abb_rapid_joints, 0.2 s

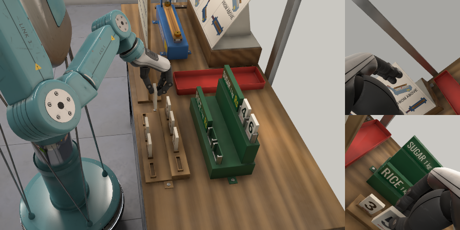R joints 17 41 -56 125 0 -84 68, 352 -184 155, -1 -5 -100, 99 -11 0, 3, tips 15 36 124, 21 54 126, 4 55 125. L joints 96 17 -73 103 61 -102 79, 462 23 497, 0 0 -100, -100 0 0, 96, tips 15 12 123, 21 -106 124, 4 -106 125. Torso joints 524. Base. Camera 206 -844 737, 20 67 -71, 97 -24 5
T_ROB_R: MoveAbsJ [16.7,41.3,-56.2,124.6,0.2,-84.4,68.5], vmax, fine, tool0;
T_ROB_R: g_MoveTo 3.2;
T_ROB_R: Set_thumb [14.9,36.2,124.4];
T_ROB_R: Set_index [20.5,54.0,125.8];
T_ROB_R: Set_middle [4.1,54.8,125.3];
T_ROB_L: MoveAbsJ [95.9,17.0,-73.4,103.3,61.1,-102.0,78.6], vmax, fine, tool0;
T_ROB_L: g_MoveTo 96.0;
T_ROB_L: Set_thumb [15.2,12.0,123.1];
T_ROB_L: Set_index [21.2,-105.7,124.2];
T_ROB_L: Set_middle [4.1,-106.2,125.3];
Set_torso [524.3];
Set_base [0.0,0.0,0.0];

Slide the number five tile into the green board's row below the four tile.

T_ROB_R: MoveAbsJ [21.0,44.1,-52.0,123.1,7.2,-84.3,64.1], vmax, fine, tool0;
T_ROB_R: g_MoveTo 0.0;
T_ROB_R: Set_thumb [16.5,50.1,119.8];
T_ROB_R: Set_index [20.1,44.6,122.0];
T_ROB_R: Set_middle [4.4,50.1,123.3];
Set_base [0.1,0.1,0.0];
